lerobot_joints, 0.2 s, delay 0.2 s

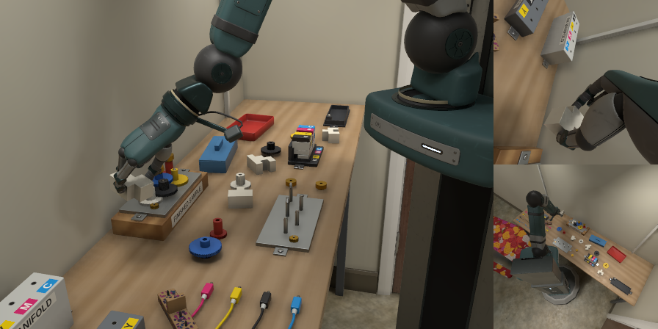R joints 12 28 126 -22 -45, 576 -124 154, 21 -48 -85, 93 38 1, 25, tips 15 19 124, 15 73 125, 6 45 63. Torso joints 677. Base. Camera 698 629 499, -37 -84 -40, -91 41 -3
{"j1.pos": 12.1, "j2.pos": 28.2, "j3.pos": 126.0, "j4.pos": -22.0, "j5.pos": -44.8, "grip.pos": 26, "thumb_x.pos": 14.8, "thumb_y.pos": 18.7, "thumb_z.pos": 124.4, "index_x.pos": 15.3, "index_y.pos": 72.8, "index_z.pos": 125.2, "middle_x.pos": 6.3, "middle_y.pos": 44.7, "middle_z.pos": 62.7, "t1.pos": 676.6, "forward.pos": 0.0, "left.pos": 0.0, "turn_left.pos": 0.0}

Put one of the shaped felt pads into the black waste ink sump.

{"j1.pos": 22.6, "j2.pos": 23.4, "j3.pos": 134.3, "j4.pos": -23.9, "j5.pos": -41.9, "grip.pos": 10, "thumb_x.pos": 15.6, "thumb_y.pos": 26.6, "thumb_z.pos": 123.4, "index_x.pos": 16.1, "index_y.pos": 65.4, "index_z.pos": 124.1, "middle_x.pos": 6.3, "middle_y.pos": 44.7, "middle_z.pos": 62.5, "t1.pos": 676.7, "forward.pos": 0.3, "left.pos": 0.0, "turn_left.pos": 0.0}
